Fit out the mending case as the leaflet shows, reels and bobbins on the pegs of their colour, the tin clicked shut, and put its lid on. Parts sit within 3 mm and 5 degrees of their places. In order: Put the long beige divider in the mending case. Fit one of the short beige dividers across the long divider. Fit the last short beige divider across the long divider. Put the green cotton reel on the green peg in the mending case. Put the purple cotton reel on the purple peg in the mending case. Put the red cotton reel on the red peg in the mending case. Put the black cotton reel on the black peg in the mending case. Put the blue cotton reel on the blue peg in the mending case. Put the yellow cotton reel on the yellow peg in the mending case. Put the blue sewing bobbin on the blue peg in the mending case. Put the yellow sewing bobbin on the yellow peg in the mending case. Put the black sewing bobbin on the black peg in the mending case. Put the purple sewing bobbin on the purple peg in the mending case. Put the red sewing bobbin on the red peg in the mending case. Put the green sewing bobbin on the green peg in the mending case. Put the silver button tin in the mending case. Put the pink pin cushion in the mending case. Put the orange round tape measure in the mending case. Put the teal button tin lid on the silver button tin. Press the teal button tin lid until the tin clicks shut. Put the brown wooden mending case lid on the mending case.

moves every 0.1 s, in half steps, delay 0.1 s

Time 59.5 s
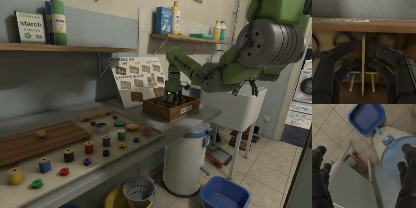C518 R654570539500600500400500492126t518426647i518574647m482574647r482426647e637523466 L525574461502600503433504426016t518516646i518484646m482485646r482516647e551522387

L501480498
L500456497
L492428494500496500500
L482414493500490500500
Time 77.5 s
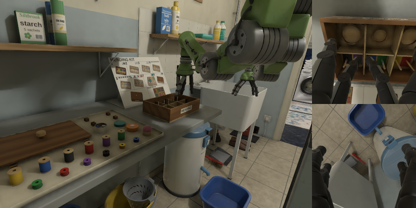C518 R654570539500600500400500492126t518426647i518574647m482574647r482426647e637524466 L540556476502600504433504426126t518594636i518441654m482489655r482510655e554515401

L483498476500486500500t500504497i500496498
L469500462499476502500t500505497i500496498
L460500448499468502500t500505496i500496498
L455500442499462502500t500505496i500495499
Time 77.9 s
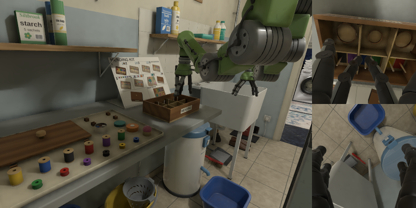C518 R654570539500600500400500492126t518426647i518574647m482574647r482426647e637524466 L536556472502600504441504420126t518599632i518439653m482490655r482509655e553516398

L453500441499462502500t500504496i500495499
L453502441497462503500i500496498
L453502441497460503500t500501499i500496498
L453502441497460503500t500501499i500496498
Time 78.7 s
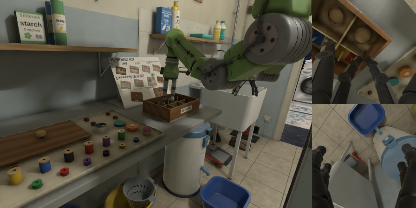C518 R654570539500600500400500492126t518426647i518574647m482574647r482426647e637524466 L517557448497600502492501400126t518606626i518438653m482490655r482509655e551519382

L453502441497460500500
L453502441496462502500
L453500441497462503500
L453502441497460503500
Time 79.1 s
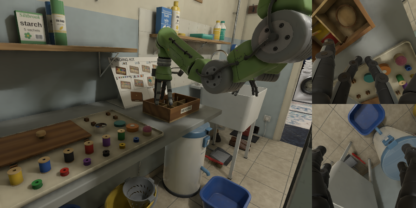C518 R654570539500600500400500492126t518426647i518574647m482574647r482426647e637524466 L507557436496600499520500402126t518606626i518438653m482490655r482509655e551520376

L455502442497460503500
L453502441497462503500
L454502439497462503500
L452500439497460503500
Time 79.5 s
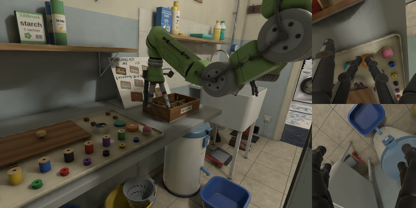C518 R654570539500600500400500492126t518426647i518574647m482574647r482426647e637524466 L498558424495600497547500412126t518606626i518438653m482490655r482509655e550521373

L453500441499460502500
L453500441499462502500
L452502439497462503500
L448510434497464503500
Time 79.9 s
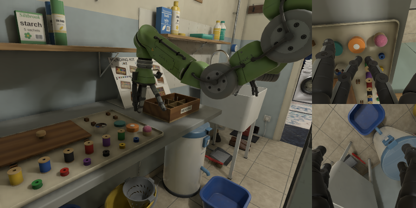C518 R654570539500600500400500492126t518426647i518574647m482574647r482426647e637524466 L488558412495600495570500428126t518606626i518438653m482490655r482509655e548522370

L447518433497466503500
L456526443499478502500
L466524459499490502500
L482516478499496502500
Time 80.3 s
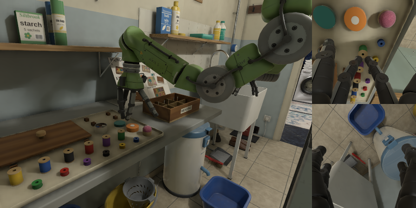C518 R654570539500600500400500492126t518426647i518574647m482574647r482426647e637524466 L478562399496600493584499446126t518606626i518438653m482490655r482509655e544524369

hold
Le512472495
hold
hold
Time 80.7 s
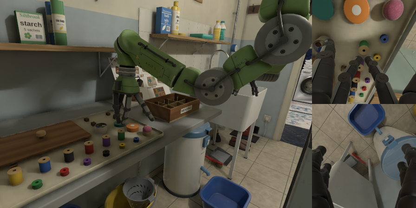C518 R654570539500600500400500492126t518426647i518574647m482574647r482426647e637524466 L475564397495600492585500448126t518606626i518438653m482490655r482509655e543525368

hold
hold
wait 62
Lm500495500r500505500
hold
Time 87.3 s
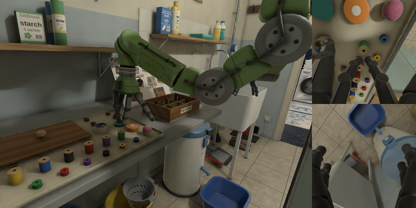C518 R654570539500600500400500492126t518426647i518574647m482574647r482426647e637524466 L475564397495600492585500448126t518606626i518438653m482490655r482509655e543525368

hold
Lm500495500r500505500
Lm500495500r500505500
Lm500495500r500505500
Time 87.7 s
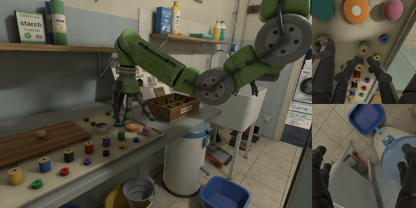C518 R654570539500600500400500492126t518426647i518574647m482574647r482426647e637524466 L475564397495600492585500448126t518606626i518438653m482485655r482514655e543525368

Lm500495500r500505500
Lm500495500r500505500
Lm500495500r500505500
Lm500495499r500505500
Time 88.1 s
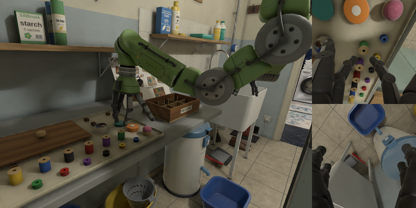C518 R654570539500600500400500492126t518426647i518574647m482574647r482426647e637524466 L475564397495600492585500448126t518606626i518438653m482479655r482520655e543525368

Lt500500501m500495499r500505499
Lm500495499r500505499
Lt500497502i500492497m500487500r500511499
Lt500497503m500486500r500513500
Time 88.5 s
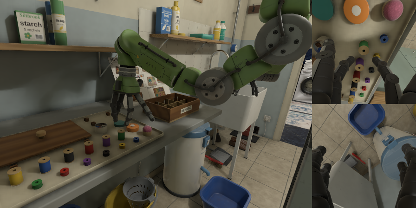C518 R654570539500600500400500492126t518426647i518574647m482574647r482426647e637524466 L475564397495600492585500448126t518606626i518438653m482473654r482525654e543525368

Lt500499501i500492497m500486499r500514499
Li500492497m500487498r500514499
Li500492497m500488498r500513498
Lt500499501i500493497m500487497r500514498
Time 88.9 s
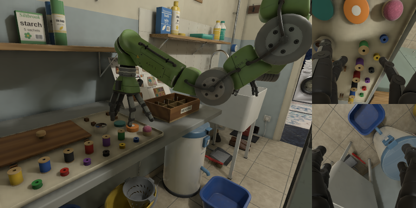C518 R654570539500600500400500492126t518426647i518574647m482574647r482426647e637524466 L475564397495600492585500448126t518603628i518432651m482457654r482541654e543525368

Li500493496m500486497r500513497
Li500497498m500490498
Lt500487510i500539507m500534498r500467498
Lt500452522i500598480m500585469r500417468
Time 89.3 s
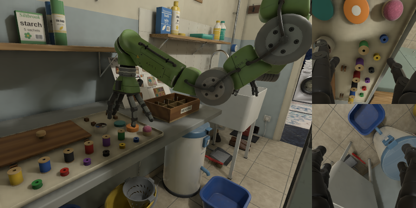C518 R654570539500600500400500492126t518426647i518574647m482574647r482426647e637524466 L475564397495600492585500448126t518603629i518427649m482442651r482556651e543525368

Lt500412515i500612423m500594421r500407421
Lt500414499i500558376m500547385r500452384
Lt500441487i500489387m500514380r500491377
Lt500459486i500473412m500513383r500493381
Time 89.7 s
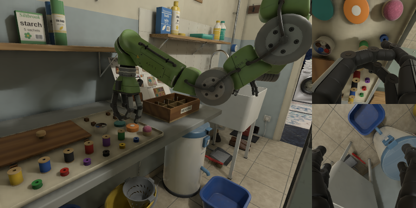C518 R654570539500600500400500492126t518426647i518574647m482574647r482426647e637524466 L475564397495600492585500447000t518535651i518534610m482496639r482504639e543525368

Lt500472491m500512391
Lt500480493i500476427m500512396r500490395
Lt500483493i500480429m500522404r500483404
Lt500481496i500494438m500531423r500477434
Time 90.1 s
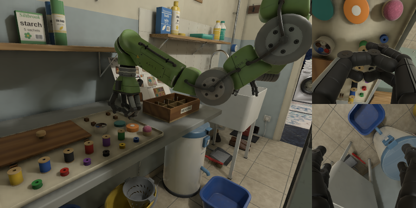C518 R654570539500600500400500492126t518426647i518574647m482574647r482426647e637524466 L475564397495600492585500447000t518509642i518527593m482495607r482501594e543525368

Lt500467493i500511467m500534451r500476491
Lt500459492i500515515m500520501r500472546
Lt500456487i500490553m500486540r500503593
Lt500455480i500471558m500463547r500525601
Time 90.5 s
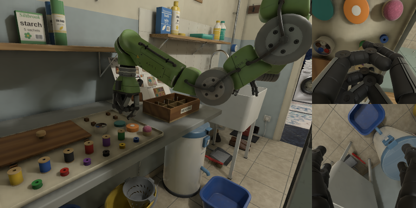C518 R654570539500600500400500492126t518426647i518574647m482574647r482426647e637524466 L475564397495600492585500448000t518505648i518520598m482522608r482485553e543525368

Lt500447475i500470552m500471531r500527595
Lt500438471i500468548m500485510r500530577
Lt500440472i500467546m500507501r500534538
Lt500454484i500483538m500502500r500508504
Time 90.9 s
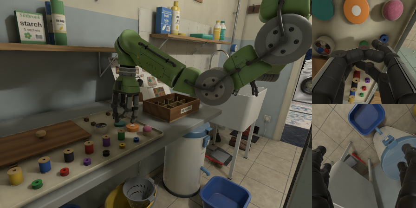C518 R654570539500600500400500492126t518426647i518574647m482574647r482426647e637524466 L475564397495600492585500447000t518521656i518519610m482483655r482502650e543525368

Lt500488498i500493516r500499500
Lt500525499i500493512m500501500r500496499
Lt500531498i500490512m500501500
Lt500532498i500486511m500502501
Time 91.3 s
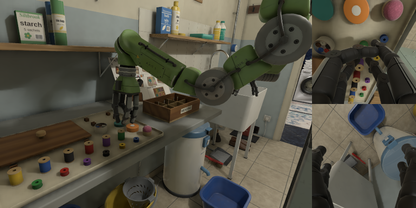C518 R654570539500600500400500492126t518426647i518574647m482574647r482426647e637524466 L475564397495600492585500448000t518522656i518512624m482485655r482510655e543525368

Lt500531494i500486510r500498500
Lt500530491i500485509m500502500
Lt500530488i500485508
Lt500528485i500484507
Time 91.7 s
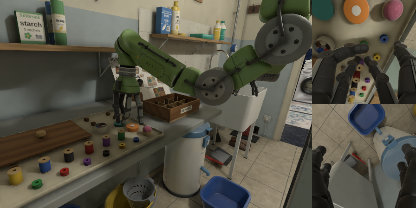C518 R654570539500600500400500492126t518426647i518574647m482574647r482426647e637524466 L475564397495600492585500447054t518567651i518498635m482487656r482508655e543525368

Lt500525483i500484506
Lt500519486i500483505m500501500r500499499
Li500483504
Li500482503
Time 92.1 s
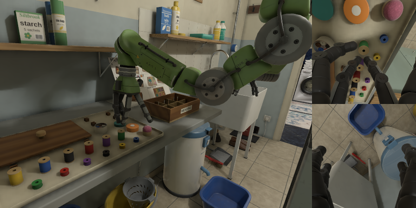C518 R654570539500600500400500492126t518426647i518574647m482574647r482426647e637524466 L475564397495600492585500448106t518600631i518478643m482488655r482507654e543525368

Lt500502498i500490501
Lt500502498i500489501
Li500489500
hold
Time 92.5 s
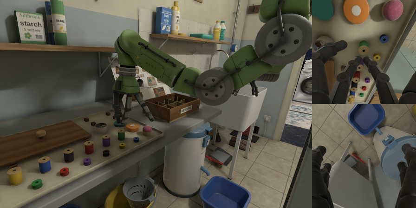C518 R654570539500600500400500492126t518426647i518574647m482574647r482426647e637524466 L475564397495600492585500448126t518605627i518462646m482489655r482506654e543525368

Li500493500
Li500495501
hold
Li500492500
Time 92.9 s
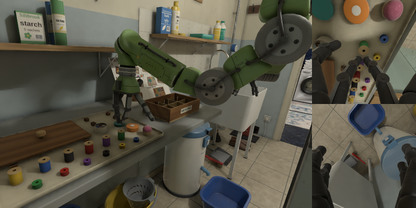C518 R654570539500600500400500492126t518426647i518574647m482574647r482426647e637524466 L475564397495600492585500448126t518606626i518451647m482489655r482506654e543525368

Li500495500
Li500495500
Li500497501
Li500497501
Li500497500
Li500496500
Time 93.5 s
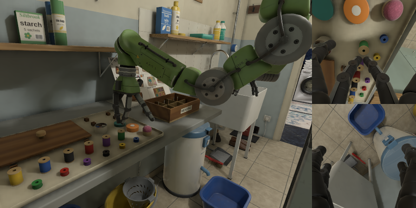C518 R654570539500600500400500492126t518426647i518574647m482574647r482426647e637524466 L475564397495600492585500448126t518606626i518442648m482489655r482506654e543525368

Li500496500
Li500496500
Li500496500
Li500496500
Li500496500
Li500496500
Li500497500
Li500489496
Li500489496
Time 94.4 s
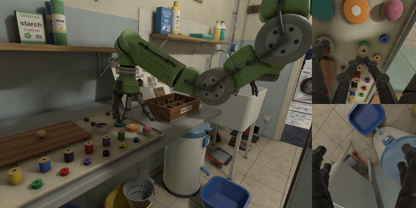C518 R654570539500600500400500492126t518426647i518574647m482574647r482426647e637524466 L475564397495600492585500448126t518606626i518432648m482489655r482506654e543525368

Li500489496
Li500489495
Li500490495
Li500490494
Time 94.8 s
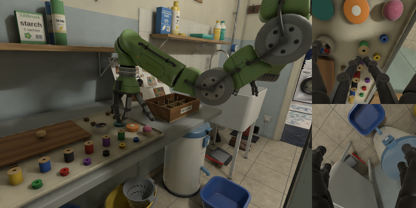C518 R654570539500600500400500492126t518426647i518574647m482574647r482426647e637524466 L475564397495600492585500448126t518606626i518419643m482489655r482506654e543525368

Li500490494
Li500490493
Li500491494
Li500493495
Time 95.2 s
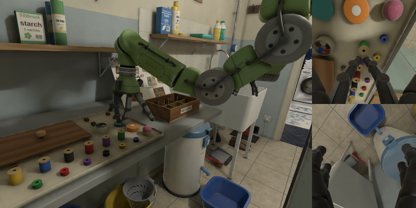C518 R654570539500600500400500492126t518426647i518574647m482574647r482426647e637524466 L475564397495600492585500448126t518606626i518407636m482489655r482506654e543525368

Lt500499501i500495496
Li500495496
Lm500495500r500505500
hold
